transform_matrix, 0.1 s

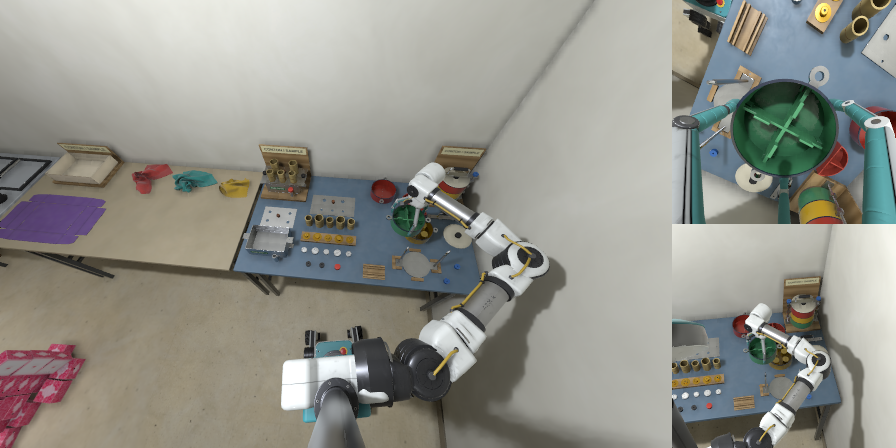R 590 -384 213, 1 0 -100, 99 -16 1, 143, tips 0 -78 200, 67 39 200, -68 39 200. Base. Head -4 59. Camera 62 -14 1100, 51 -3 -86, -7 -100 0
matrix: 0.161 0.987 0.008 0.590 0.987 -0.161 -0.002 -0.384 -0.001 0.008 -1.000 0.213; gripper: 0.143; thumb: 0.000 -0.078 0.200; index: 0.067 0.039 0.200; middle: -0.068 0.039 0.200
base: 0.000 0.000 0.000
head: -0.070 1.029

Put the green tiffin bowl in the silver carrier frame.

matrix: 0.166 0.986 0.001 0.537 0.986 -0.166 0.000 -0.426 0.000 0.001 -1.000 0.214; gripper: 0.129; thumb: 0.000 -0.062 0.202; index: 0.044 0.026 0.202; middle: -0.044 0.025 0.203
